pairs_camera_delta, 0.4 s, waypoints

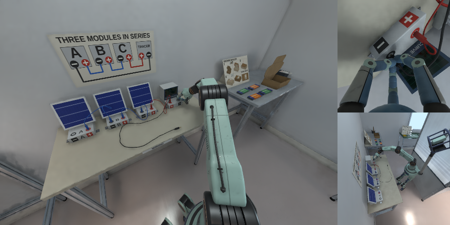R 89 -124 969, -55 25 80, -60 -78 -17, 0, tips 0 -2 140, 10 3 145, -10 2 145. Base. Camera 1443, 0 -77 -63

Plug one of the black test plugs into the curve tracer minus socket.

position x=+1 y=+12 z=+8 rotation rx=-0.4 ry=+0.1 rz=-0.1 grip=+28 thumb thumb_x=+0 thumb_y=+16 thumb_z=-12 index index_x=-32 index_y=-16 index_z=-29 middle middle_x=+33 middle_y=-16 middle_z=-29 | base forward=+0 left=+0 turn_left=+0.0
